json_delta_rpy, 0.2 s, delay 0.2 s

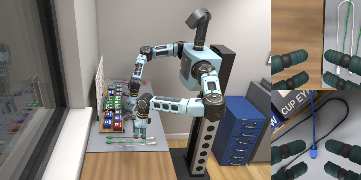R 458 40 51, 9 5 -99, -58 -81 -10, 23, tips 19 -20 109, 19 19 109, -19 19 109, -19 -20 109. L 439 380 136, 12 0 -99, 0 -100 0, 20, tips 19 18 109, 19 -18 109, -19 -18 109, -19 18 109. Base. Camera 524 1174 854, -7 -87 -48, -100 6 4

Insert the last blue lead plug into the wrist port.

{"right": {"position": {"x": -0.9, "y": 0.1, "z": -1.2}, "rotation": {"roll": -0.2, "pitch": 0.2, "yaw": -0.2}}}
